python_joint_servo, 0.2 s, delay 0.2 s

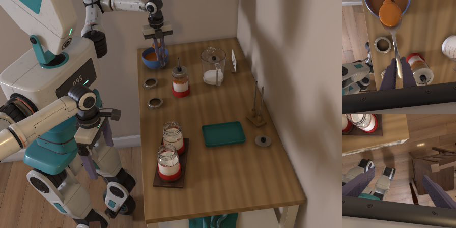R joints 128 48 -104 122 -61 90 -121, 342 -182 261, 0 1 -100, 21 -98 -1, 128. L joints 85 128 -77 126 -80 93 -53, 183 517 167, 4 -3 -100, 78 62 1, 14. Torso joints 350. Base. Camera 958 -762 1163, -37 64 -67, 89 44 -8
right.servo_j([2.240, 0.844, -1.808, 2.128, -1.058, 1.572, -2.116])
right.gripper.move(0.128)
left.servo_j([1.480, 2.236, -1.348, 2.194, -1.402, 1.621, -0.924])
left.gripper.move(0.014)
torso.move(0.350)
base.move(0.000, 0.000, 0.000)

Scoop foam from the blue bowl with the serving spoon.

right.servo_j([2.278, 0.862, -1.832, 2.128, -1.038, 1.584, -2.139])
left.servo_j([1.438, 1.950, -1.187, 2.276, -1.334, 1.682, -0.621])
left.gripper.move(0.000)
torso.move(0.345)
